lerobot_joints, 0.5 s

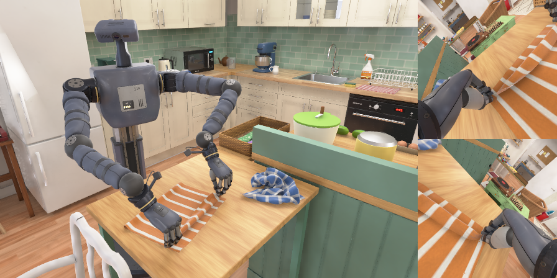R joints 64 14 -60 41 70 -47 -16, 741 -99 36, 2 8 -100, 83 55 6, 0, tips 15 40 125, 21 52 126, 5 50 125, -12 47 122, -28 49 109. L joints 88 37 -119 98 36 -55 100, 601 166 34, 6 -5 -100, -99 -15 -6, 0, tips 14 -41 125, 21 -52 126, 5 -52 127, -12 -47 121, -28 -49 109. Torso joints 751. Base. Camera 1397 -353 679, -79 47 -40, 52 85 -2
{"right_j1.pos": 64.1, "right_j2.pos": 13.5, "right_j3.pos": -59.8, "right_j4.pos": 41.0, "right_j5.pos": 70.0, "right_j6.pos": -46.6, "right_j7.pos": -16.2, "right_grip.pos": 0, "right_thumb_x.pos": 14.7, "right_thumb_y.pos": 40.1, "right_thumb_z.pos": 124.9, "right_index_x.pos": 21.0, "right_index_y.pos": 51.5, "right_index_z.pos": 125.9, "right_middle_x.pos": 4.8, "right_middle_y.pos": 50.2, "right_middle_z.pos": 125.4, "right_ring_x.pos": -12.4, "right_ring_y.pos": 47.2, "right_ring_z.pos": 121.9, "right_little_x.pos": -27.8, "right_little_y.pos": 49.2, "right_little_z.pos": 109.2, "left_j1.pos": 88.5, "left_j2.pos": 36.6, "left_j3.pos": -118.7, "left_j4.pos": 98.3, "left_j5.pos": 36.3, "left_j6.pos": -54.6, "left_j7.pos": 99.7, "left_grip.pos": 0, "left_thumb_x.pos": 14.5, "left_thumb_y.pos": -40.8, "left_thumb_z.pos": 124.6, "left_index_x.pos": 21.4, "left_index_y.pos": -52.4, "left_index_z.pos": 126.3, "left_middle_x.pos": 5.2, "left_middle_y.pos": -51.8, "left_middle_z.pos": 127.1, "left_ring_x.pos": -12.3, "left_ring_y.pos": -47.3, "left_ring_z.pos": 121.1, "left_little_x.pos": -27.7, "left_little_y.pos": -49.0, "left_little_z.pos": 108.7, "t1.pos": 751.3, "forward.pos": 0.0, "left.pos": 0.0, "turn_left.pos": 0.0}

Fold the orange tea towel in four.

{"right_j1.pos": 66.0, "right_j2.pos": 8.5, "right_j3.pos": -59.4, "right_j4.pos": 31.4, "right_j5.pos": 70.8, "right_j6.pos": -45.7, "right_j7.pos": -19.7, "right_grip.pos": 0, "right_thumb_x.pos": 19.0, "right_thumb_y.pos": 71.2, "right_thumb_z.pos": 110.4, "right_index_x.pos": 19.3, "right_index_y.pos": 33.2, "right_index_z.pos": 118.2, "right_middle_x.pos": 5.0, "right_middle_y.pos": 42.3, "right_middle_z.pos": 121.5, "right_ring_x.pos": -12.4, "right_ring_y.pos": 47.1, "right_ring_z.pos": 121.9, "right_little_x.pos": -27.8, "right_little_y.pos": 49.5, "right_little_z.pos": 109.1, "left_j1.pos": 87.7, "left_j2.pos": 35.7, "left_j3.pos": -118.8, "left_j4.pos": 94.2, "left_j5.pos": 39.0, "left_j6.pos": -52.0, "left_j7.pos": 96.6, "left_grip.pos": 0, "left_thumb_x.pos": 18.9, "left_thumb_y.pos": -70.0, "left_thumb_z.pos": 110.6, "left_index_x.pos": 18.7, "left_index_y.pos": -33.2, "left_index_z.pos": 118.3, "left_middle_x.pos": 5.0, "left_middle_y.pos": -42.1, "left_middle_z.pos": 121.5, "left_ring_x.pos": -12.3, "left_ring_y.pos": -47.3, "left_ring_z.pos": 121.1, "left_little_x.pos": -27.6, "left_little_y.pos": -48.9, "left_little_z.pos": 108.7, "t1.pos": 751.2, "forward.pos": -0.1, "left.pos": 0.0, "turn_left.pos": 0.0}
